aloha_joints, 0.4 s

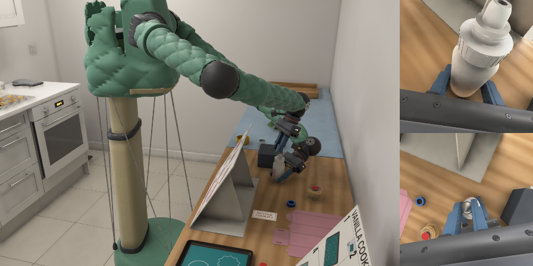R joints 75 55 -100 104 -95 91 27, 647 -356 162, -36 -16 -92, -41 91 0, 18. L joints 55 -12 -86 38 -63 84 -110, 650 -354 26, -74 -42 -52, -50 87 0, 49. Torso joints 932. Base. Camera 440 -1715 774, -9 92 -37, 100 9 -2
[0.952, -0.204, -1.500, 0.665, -1.100, 1.471, -1.927, 0.44, 1.305, 0.966, -1.744, 1.822, -1.649, 1.585, 0.468, 0.16, 0.932, 0.000, 0.000, 0.000]

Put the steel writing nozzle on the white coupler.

[0.953, -0.204, -1.500, 0.667, -1.099, 1.472, -1.925, 0.35, 1.306, 0.942, -1.765, 1.792, -1.649, 1.565, 0.463, 0.12, 0.931, 0.000, 0.000, 0.000]
